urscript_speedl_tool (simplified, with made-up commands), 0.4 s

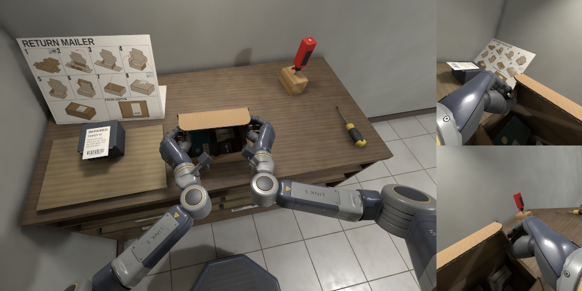R 101 516 379, -47 42 78, 74 -29 61, 0, tips 20 44 122, 21 62 127, 3 54 127, -12 47 120, -28 49 109. L -100 518 342, 19 42 89, 90 29 -33, 1, tips 19 -40 123, 21 -63 128, 4 -51 123, -12 -45 120, -28 -49 109. Base. Camera 1473, 2 87 50, 100 -2 0

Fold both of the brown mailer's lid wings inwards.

right: speedl(in_tool([-0.050, -0.028, 0.001, -0.11, 0.18, -0.04]), a=5)
right: rq_move(255)
right: set_thumb([0.000, 0.000, 0.000])
right: set_index([0.000, 0.000, 0.000])
right: set_middle([0.000, 0.000, 0.000])
right: set_ring([0.000, 0.000, 0.000])
right: set_little([0.000, 0.000, 0.000])
left: speedl(in_tool([-0.052, 0.027, 0.004, 0.13, 0.16, 0.03]), a=5)
left: rq_move(254)
left: set_thumb([0.000, 0.000, 0.000])
left: set_index([0.000, 0.000, 0.000])
left: set_middle([0.001, -0.004, 0.005])
left: set_ring([0.000, 0.000, 0.000])
left: set_little([0.000, 0.000, 0.000])
set_base([0.000, 0.000, 0.000])
